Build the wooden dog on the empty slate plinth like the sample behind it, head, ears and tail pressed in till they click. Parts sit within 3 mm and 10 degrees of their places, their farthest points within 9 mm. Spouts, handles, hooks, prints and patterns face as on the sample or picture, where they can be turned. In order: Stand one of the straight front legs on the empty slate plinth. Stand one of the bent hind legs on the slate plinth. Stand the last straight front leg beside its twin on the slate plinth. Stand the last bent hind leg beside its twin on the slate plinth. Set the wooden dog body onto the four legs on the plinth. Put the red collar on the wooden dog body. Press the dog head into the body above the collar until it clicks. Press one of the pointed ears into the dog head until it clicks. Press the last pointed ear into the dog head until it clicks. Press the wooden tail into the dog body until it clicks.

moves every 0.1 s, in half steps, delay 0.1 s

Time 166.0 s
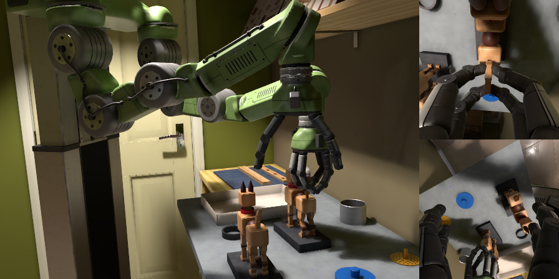C509 R541545434500600500403500523126t518426647i518574647m482574647r482426647e474505466 L560573483497600493597504523002t518508645i518490645m482496646r482506645e506523539

L498496502
hold
hold
hold
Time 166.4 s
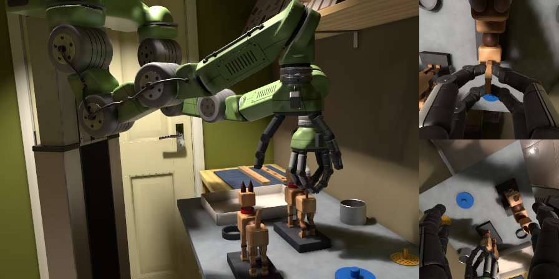C509 R541544434500600500403500523126t518426647i518574647m482574647r482426647e474505466 L560572483497600493597504523002t518508645i518490645m482496646r482506645e506523539

L499498504
L499498506
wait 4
L500498500
hold
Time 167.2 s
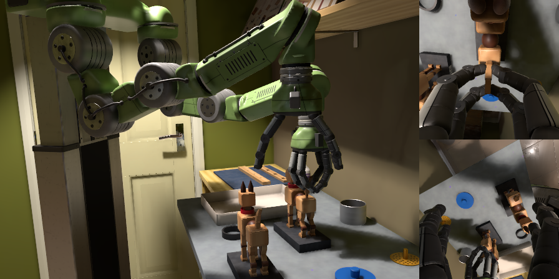C509 R541544434500600500403500523126t518426647i518574647m482574647r482426647e474505466 L560572483497600493597504523002t518508645i518490645m482496646r482506645e506523539

hold
hold
hold
L498502502
L498508502
